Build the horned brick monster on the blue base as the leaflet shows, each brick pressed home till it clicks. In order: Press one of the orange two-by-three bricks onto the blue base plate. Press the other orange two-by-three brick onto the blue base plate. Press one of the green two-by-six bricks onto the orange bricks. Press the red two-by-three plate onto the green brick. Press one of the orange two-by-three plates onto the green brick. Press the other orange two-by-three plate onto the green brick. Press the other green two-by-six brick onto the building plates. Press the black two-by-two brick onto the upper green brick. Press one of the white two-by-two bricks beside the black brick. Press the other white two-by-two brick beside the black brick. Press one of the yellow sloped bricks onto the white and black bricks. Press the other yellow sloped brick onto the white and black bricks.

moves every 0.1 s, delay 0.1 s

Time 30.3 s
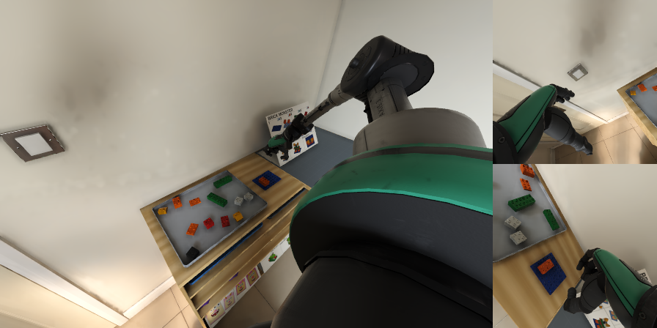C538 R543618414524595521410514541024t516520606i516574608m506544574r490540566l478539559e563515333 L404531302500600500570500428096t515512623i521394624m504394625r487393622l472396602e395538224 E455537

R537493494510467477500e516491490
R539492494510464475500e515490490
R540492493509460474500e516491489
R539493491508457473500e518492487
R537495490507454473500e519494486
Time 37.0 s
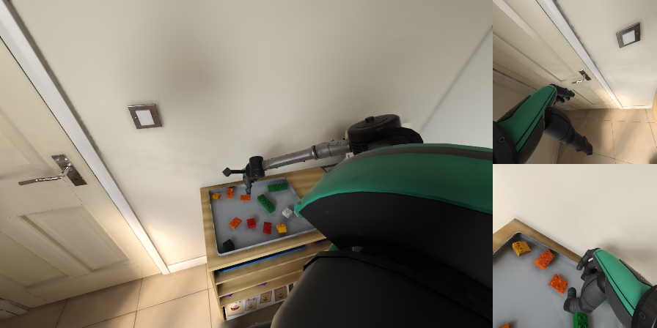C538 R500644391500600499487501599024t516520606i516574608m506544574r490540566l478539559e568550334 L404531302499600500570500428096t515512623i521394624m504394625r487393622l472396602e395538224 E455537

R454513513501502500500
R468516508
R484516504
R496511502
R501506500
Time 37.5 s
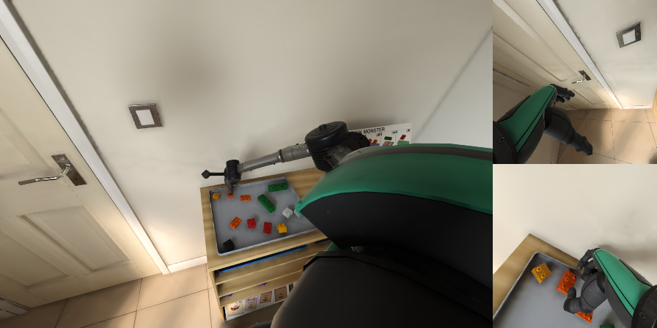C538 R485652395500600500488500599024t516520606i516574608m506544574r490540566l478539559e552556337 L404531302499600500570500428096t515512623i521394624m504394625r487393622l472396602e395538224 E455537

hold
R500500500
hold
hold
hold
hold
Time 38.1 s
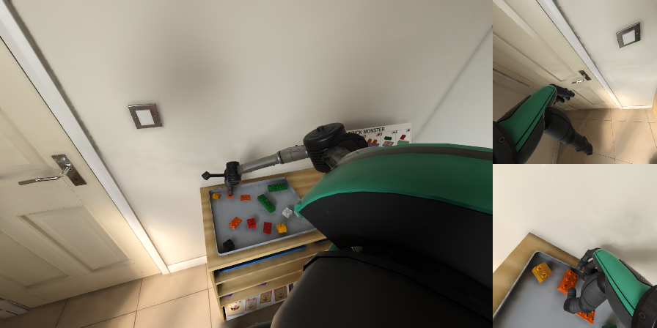C538 R485652395500600500488500599024t516520606i516574608m506544574r490540566l478539559e552556337 L404531302499600500570500428096t515512623i521394624m504394625r487393622l472396602e395538224 E455537

R501504500
R502508501
R502509500
R501509500500501500500
R500508500
R500506500500500500500
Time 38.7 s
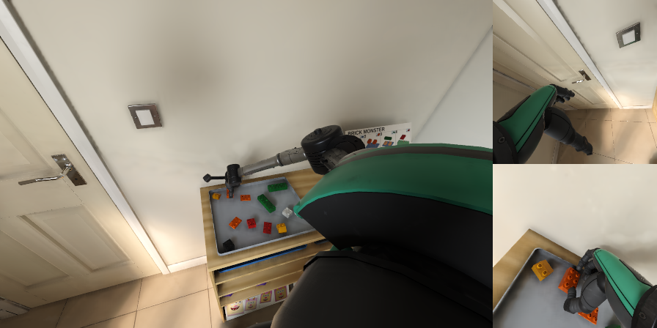C538 R486657395500600500489500599024t516520606i516574608m506544574r490540566l478539559e550558337 L404531302499600500570500428096t515512623i521394624m504394625r487393622l472396602e395538224 E455537

hold
hold
hold
Rt501504500i501495499
R500501500
Ri500500499
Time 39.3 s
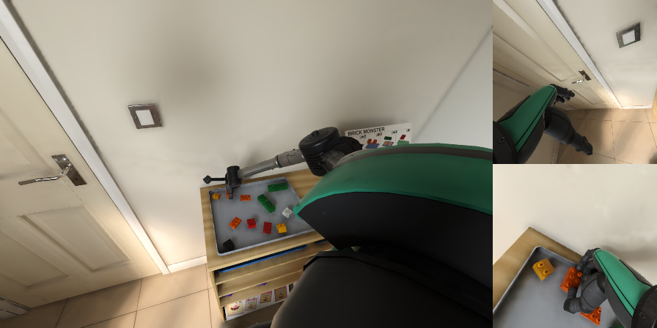C538 R486658396500600500489500599023t517520606i517573608m506544574r490540566l478539559e549559337 L404531302499600500570500428096t515512623i521394624m504394625r487393622l472396602e395538224 E455537

Rt499501500i500497499
Rt500504499i501494498m500500497r500500497l501501498
Rt500506498i501491497
Rm500500497r500500497l501501497
Rt500508498i501491497m500500497r500500497
Rm500500497l500500498
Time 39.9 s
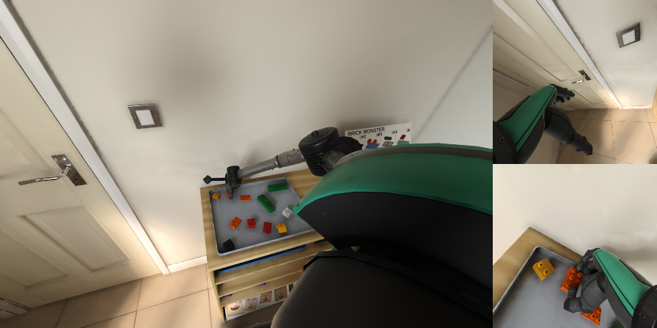C538 R486658396500600500489500599023t517521606i516573608m506544571r490540563l479540557e549559337 L404531302499600500570500428096t515512623i521394624m504394625r487393622l472396602e395538224 E455537

Rm500500497r500500497l500500498
hold
Rm500500497r500501497l500501498
hold
Rm500500497r500501498l500501498
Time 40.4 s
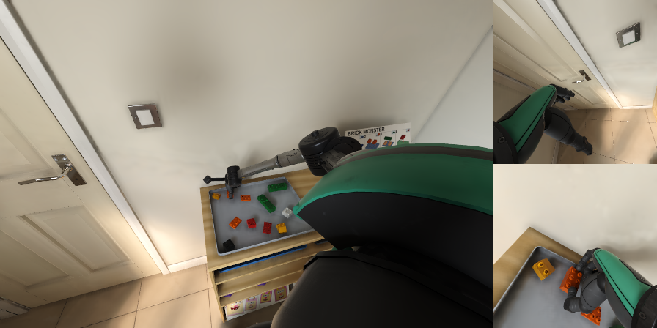C538 R486658396500600500489500599023t517521606i516573608m506544566r490541558l478541553e549559337 L404531302499600500570500428096t515512623i521394624m504394625r487393622l472396602e395538224 E455537

hold
Rt500506499i501493498
Rt500502500i500498500m500500501
R500500500t500499500i500501500r500500501l500500501
hold
R500499500
R500499499
R500499498m500500501r500500501l500499501
R500500498m500499505r500500503l501498503
R501502499m500500506r500500504l501499504
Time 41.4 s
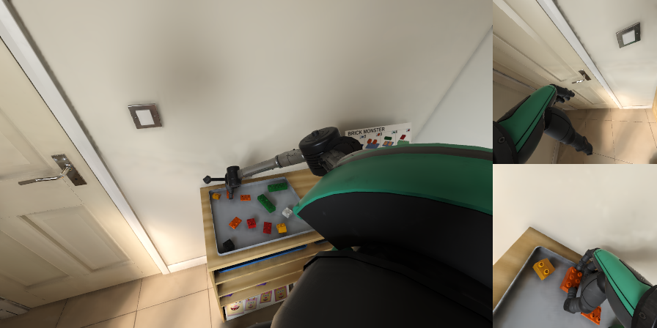C538 R486658395500600500489500599024t517520606i516574608m506544566r490541559l478541554e550559337 L404531302499600500570500428096t515512623i521394624m504394625r487393622l472396602e395538224 E455537

Rm500500505l501499504
Rm500500503r500500502l500500502
Rr500500502l500500501
Rt500500501
Rt500502501i500497500m500500502r500499503l500500502
Rt500504501i500495500
Ri500499500
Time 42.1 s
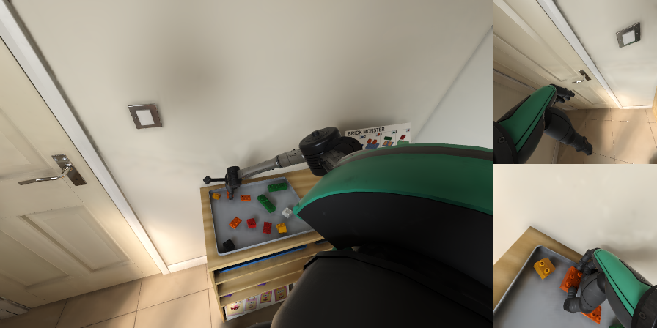C538 R486658395500600500489500599022t517521606i516574608m506543574r490540566l478539559e550559337 L404531302499600500570500428096t515512623i521394624m504394625r487393622l472396602e395538224 E455537

R500502499t500500501
Rt500501499i501496498m500500499r500500499l500500499
Rt500504499i501492497m500500497r500500497l501500497
Rt500506499i501490497
Ri501491497m500500497r500500497l501501497
Rt501507499m500500497r500500497
Rm500500497r500500497l500500498
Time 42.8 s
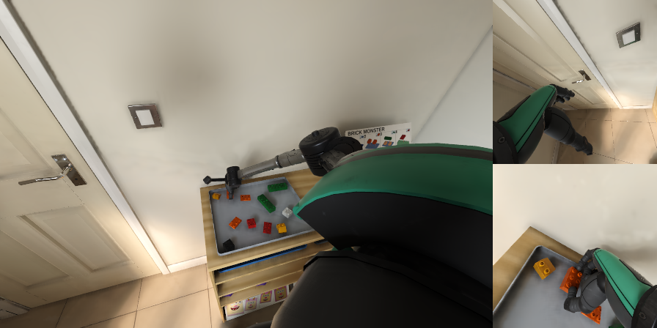C538 R486658395500600500489500599022t516521606i516574608m506543571r490540562l479540556e550559337 L404531302499600500570500428096t515512623i521394624m504394625r487393622l472396602e395538224 E455537

Rm500500497r500500497l500500498
hold
Rm500500497r500501497l500501498
hold
Rm500500497l500501498
Rm500501498r499501499
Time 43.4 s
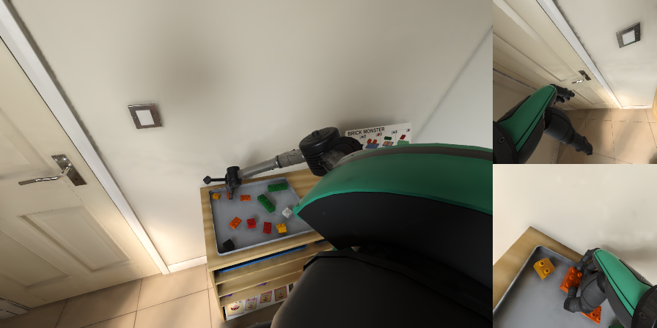C538 R486658395500600500489500599022t517521606i516574608m506543565r491541557l479541552e550559337 L404531302499600500570500428096t515512623i521394624m504394625r487393622l472396602e395538224 E455537

hold
hold
R500500499m500501499r500501499l500500499
R500494499
R503485499
R516476499500499500500
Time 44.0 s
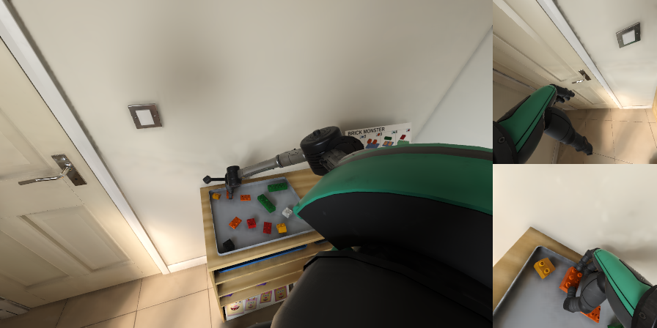C538 R487655395500600500489500599023t517521607i516573608m506545563r490542556l478541551e552557337 L404531302500600500570500428096t515512623i521394624m504394625r487393622l472396602e395538224 E455537

R530473499
R543481498500498500500
R550491497500497500500
R552498496499497500500
R552500497499498500500
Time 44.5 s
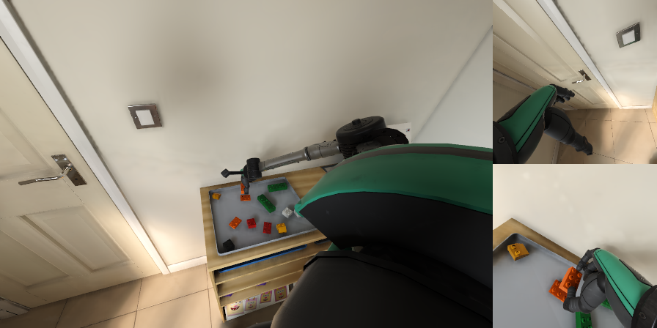C538 R509647393500600500485500599023t518521607i516573608m506545563r490542556l478541551e572549332 L404531302500600500570500428096t515512623i521394624m504394625r487393622l472396602e395538224 E455537

R552500497500498500500
R552500496500498500500
R552500496500497500500
R553501497
R553500497500498501500t499508498r500501500
